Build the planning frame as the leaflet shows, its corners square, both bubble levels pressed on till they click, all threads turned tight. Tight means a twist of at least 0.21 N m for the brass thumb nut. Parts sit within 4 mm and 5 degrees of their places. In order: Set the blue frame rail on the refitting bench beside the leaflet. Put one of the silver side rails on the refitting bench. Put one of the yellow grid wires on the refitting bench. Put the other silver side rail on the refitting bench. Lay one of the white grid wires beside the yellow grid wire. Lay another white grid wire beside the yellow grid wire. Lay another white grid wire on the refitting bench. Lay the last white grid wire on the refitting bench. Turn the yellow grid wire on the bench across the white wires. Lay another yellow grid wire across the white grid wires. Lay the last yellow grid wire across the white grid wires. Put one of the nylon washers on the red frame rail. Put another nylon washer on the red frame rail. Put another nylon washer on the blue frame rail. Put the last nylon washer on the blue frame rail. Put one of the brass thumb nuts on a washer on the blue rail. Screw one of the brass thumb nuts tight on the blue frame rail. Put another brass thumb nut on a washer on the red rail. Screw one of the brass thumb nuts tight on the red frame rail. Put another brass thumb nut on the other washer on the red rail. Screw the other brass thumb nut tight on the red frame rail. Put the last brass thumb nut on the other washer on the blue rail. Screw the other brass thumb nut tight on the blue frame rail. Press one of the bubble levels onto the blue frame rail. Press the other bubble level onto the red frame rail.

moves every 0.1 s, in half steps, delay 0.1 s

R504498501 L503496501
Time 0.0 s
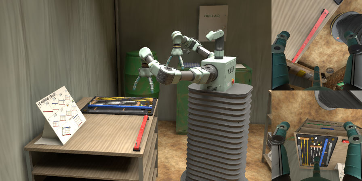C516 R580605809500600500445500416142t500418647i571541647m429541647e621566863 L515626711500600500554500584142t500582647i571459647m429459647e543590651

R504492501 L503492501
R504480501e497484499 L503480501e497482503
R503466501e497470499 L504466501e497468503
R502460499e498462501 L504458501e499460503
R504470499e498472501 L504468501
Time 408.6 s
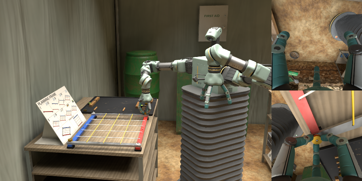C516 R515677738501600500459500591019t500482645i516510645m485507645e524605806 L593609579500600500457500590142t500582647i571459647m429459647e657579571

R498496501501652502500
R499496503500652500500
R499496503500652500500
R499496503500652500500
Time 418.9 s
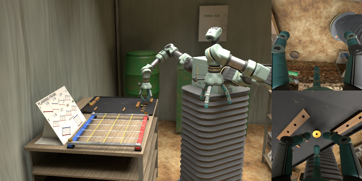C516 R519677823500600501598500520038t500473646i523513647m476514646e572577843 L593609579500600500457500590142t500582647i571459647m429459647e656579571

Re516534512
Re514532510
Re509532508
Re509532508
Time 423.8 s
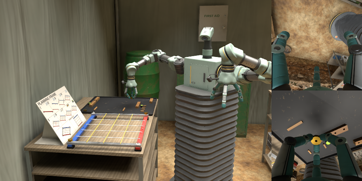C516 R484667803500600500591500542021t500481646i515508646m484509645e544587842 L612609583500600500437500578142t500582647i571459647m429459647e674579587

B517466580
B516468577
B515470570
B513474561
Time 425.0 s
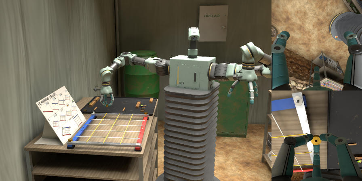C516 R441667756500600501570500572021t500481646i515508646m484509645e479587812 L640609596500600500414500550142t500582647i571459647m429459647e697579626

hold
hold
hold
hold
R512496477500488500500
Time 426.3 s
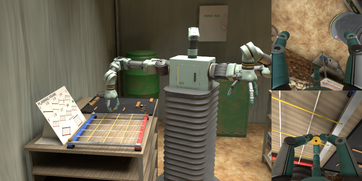C516 R454667725500600501525499597021t500480646i516508646m483508646e467594795 L640609596500600500414500550142t500582647i571459647m429459647e697579626

R565496351497428499500e451552356
R565496351498428501500e460544349
R565496351498428501500e469532340
R565496351498428501500
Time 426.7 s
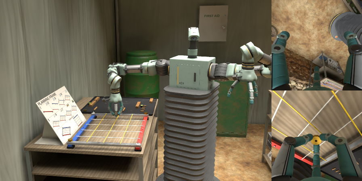C516 R464667700500600500484500599021t500480646i516508646m483508646e458603774 L640609596500600500414500550142t500582647i571459647m429459647e697579626

R565498351500428500500
R564498353500428500500
R563496351498426501500
R564496353498426501500
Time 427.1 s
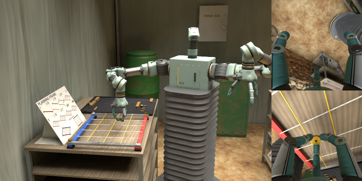C516 R474667676500600501446500584021t500480646i516508646m483508646e455607747 L640609596500600500414500550142t500582647i571459647m429459647e697579626

R566496353498426501500
R566496353498428501500
R564496353498428501500
R563496351498428501500
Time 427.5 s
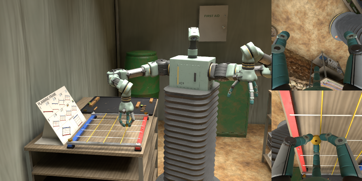C516 R484667651500600500417500556021t500480646i516508646m483508646e460606721 L640610596500600500414500550142t500582647i571459647m429459647e697579626

R562498354500428500500t500518491i484486489m516488490
R559498359500430500500t500520490i482485487m519486488
R557498370498434501500t500522488i479484485m521485485
R548498390497444499500m521485486
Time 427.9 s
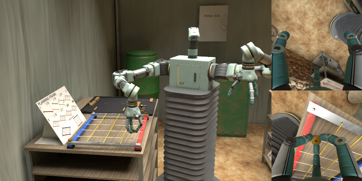C516 R495667625500600501401500515020t500481646i515507646m484508645e475603692 L640610596500600500414500550142t500582647i571459647m429459647e697579626

R537498414497456499500
R523498446498472501500t500521489
R511498475498486501500
hold
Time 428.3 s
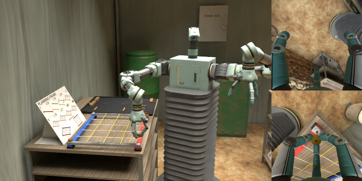C516 R499667613500600500400500495020t500481646i515507646m484508645e484602683 L640610596500600500414500550142t500582647i571459647m429459647e697579626

hold
hold
hold
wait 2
R498496507
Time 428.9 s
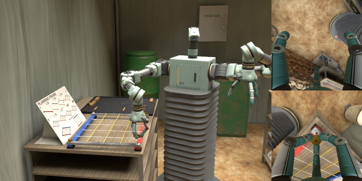C516 R500667613500600500400500494020t500481646i515507646m484508645e485602682 L640610596500600500414500550142t500582647i571459647m429459647e697579626

hold
hold
hold
hold
R499506503
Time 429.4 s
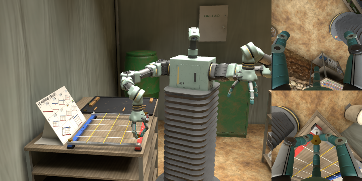C516 R499667613500600500400500494020t500481646i515507646m484508645e485602683 L640610596500600500414500550142t500582647i571459647m429459647e697579626

R497514503
R497524505
R497528505t500522488i480484486m520485487
R497526505e508528493
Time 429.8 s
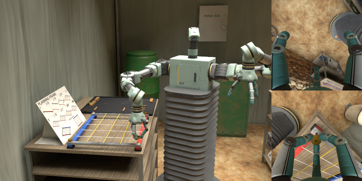C516 R499670613500600500400500494020t500481646i515507646m484508645e485603683 L640610596500600500414500550142t500582647i571459647m429459647e697579626

R499522503500494500500
R501516502500462500500
R501512502500424500500
R501508502500394500500
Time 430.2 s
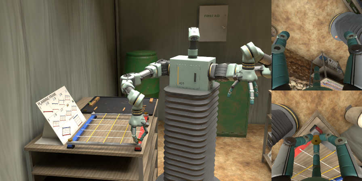C516 R499674613500600500401500485020t500481646i515507646m484508645e485606683 L640610596500600500414500550142t500582647i571459647m429459647e697579626

R501508502500380500500
R501508502498376501500
R503508501500382500500
R501506504500414500500
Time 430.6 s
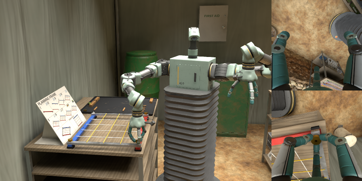C516 R499676613500600500430500428020t500481646i515507646m484508645e486604682 L640610596500600500414500550142t500582647i571459647m429459647e697579626

R501502502500452500500
hold
Ri482482486
hold
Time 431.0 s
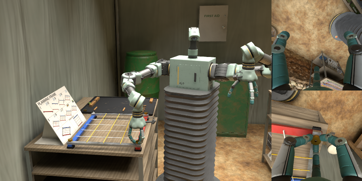C516 R499677613500600500454500411020t500481646i514508645m482507646e486604681 L640610596500600500414500550142t500582647i571459647m429459647e697579626

hold
R497500505500548500500
R497500505500598500500i483482487m522488487e504522499
R496500506500640500500
R497500505500654500500
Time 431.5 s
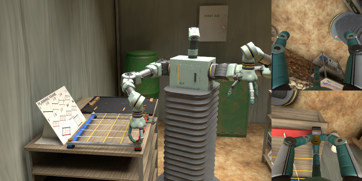C516 R499677613500600500438500422020t500481646i515507646m484508646e486604681 L640610596500600500414500550142t500582647i571459647m429459647e697579626

R497500505498660501500i481484486m519485487
R498500507498660501500
R498500507498662501500e501530504
R498500507500660500500
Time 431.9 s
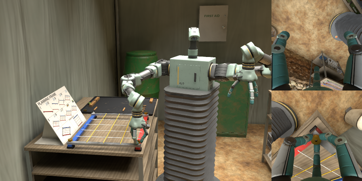C516 R499677613500600500400500496020t500480646i516506646m485509645e485608682 L640610596500600500414500550142t500582647i571459647m429459647e697579626

R500500506500660500500
R500500506500660500500i480485486m518484487
R502500506500662500500
R502500506500662500500e511538503
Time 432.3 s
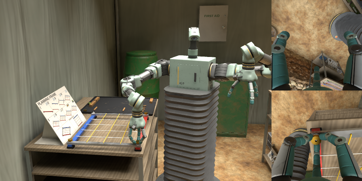C516 R499677614500600500433500575020t500480646i516506646m485509645e485612683 L640610596500600500414500550142t500582647i571459647m429459647e697579626

R502500506500660500500
R502500506500660500500
R502500506500660500500i480486486m517483487
R503500503500660500500
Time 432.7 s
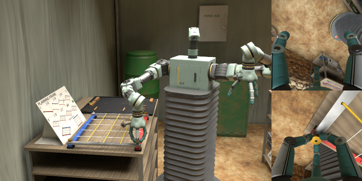C516 R499677614500600500516500599020t500480646i516506646m485509645e486617684 L640610596500600500414500550142t500582647i571459647m429459647e697579626

R503500503499660498500
R503500503499658498500
R503500501499656498500
R503500501502654499500e520516489
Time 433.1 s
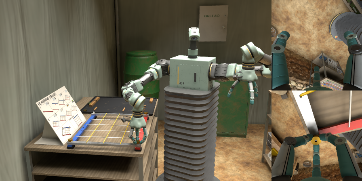C516 R500677614500600499592500540020t500480646i515507645m484508645e488623684 L640610596500600500414500550142t500582647i571459647m429459647e697579626

R503500501502654499500e516508491
R500500500502652499500e512500492
R500500500500652500500e508498493
R498500501499652498500e506496492
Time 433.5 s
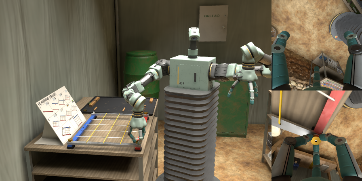C516 R500677613500600500591500458020t500480646i515507645m484508645e490623683 L640610596500600500414500550142t500582647i571459647m429459647e697579626

R498500501500654500500
R498500501499654498500
R499500503500624500500
R499500503500576500500
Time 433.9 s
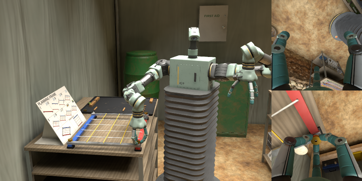C516 R500677613500600500538500407020t500480646i515507645m484508645e490624683 L640609596500600500414500550142t500582647i571459647m429459647e697579626

hold
Ri482485487
hold
hold
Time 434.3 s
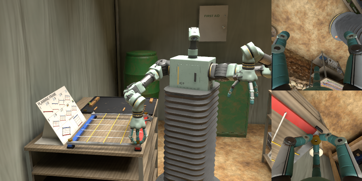C516 R500677613500600501505501400020t500480646i515507645m484508645e491625683 L640610596500600500414500550142t500582647i571459647m429459647e697579626

R499498504t500515493i488490493m512490493
R499496504t500504499i497497499m503497499e498492501
R499494504t500499500i501500500m499500500e496486499
R499492504498490501500t500498500i502501500m498501500e493482498
R499494504498452501500t500497499i502501499m497501499e485464499
